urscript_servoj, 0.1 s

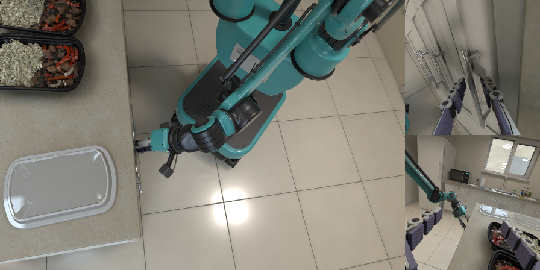R joints 51 20 131 86 106 89, 473 -336 300, 58 81 -7, 81 -58 -1, 116. L joints -12 44 138 37 61 43, 676 -98 32, 37 -62 -70, 50 -50 71, 33. Torso joints 15. Camera 832 99 800, -38 -8 -92, -57 80 17
servoj([0.8935, 0.3442, 2.2850, 1.4991, 1.8423, 1.5567]) # right
rq_move(0) # right
servoj([-0.2103, 0.7684, 2.4157, 0.6487, 1.0589, 0.7436]) # left
rq_move(183) # left
set_torso([0.015])

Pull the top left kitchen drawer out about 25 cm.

servoj([-0.2113, 0.7706, 2.4142, 0.6474, 1.0597, 0.7448]) # left
rq_move(255) # left
